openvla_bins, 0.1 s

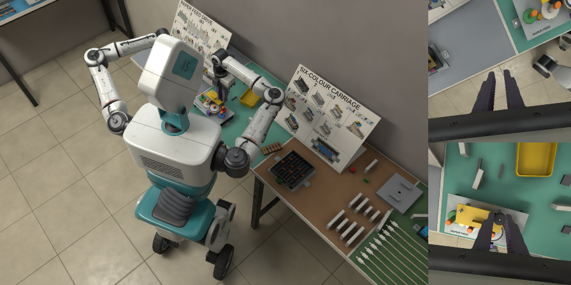R 41 -215 1671, 6 57 82, 73 54 -42, 22. L -205 -309 1702, 5 57 82, 39 75 -54, 19. Base. Camera 2150, -6 -57 -82

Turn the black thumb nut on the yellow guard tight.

128 128 128 130 152 163 1 128 128 128 128 128 128 37 128 128 128
